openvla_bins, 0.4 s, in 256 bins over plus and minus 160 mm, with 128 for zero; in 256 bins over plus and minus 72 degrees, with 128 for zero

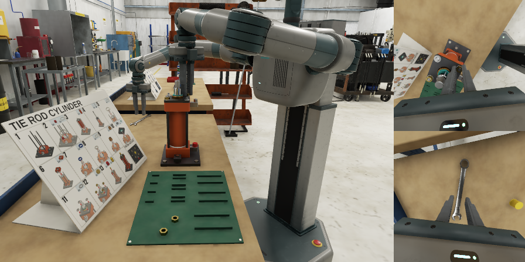R -322 -105 1465, -1 95 32, 96 10 -28, 34. L -38 -148 986, -1 95 33, 81 -19 56, 16. Base. Camera 430, 1 -94 -33

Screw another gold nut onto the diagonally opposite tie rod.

128 128 128 128 128 128 68 128 128 128 128 112 122 52 128 128 128
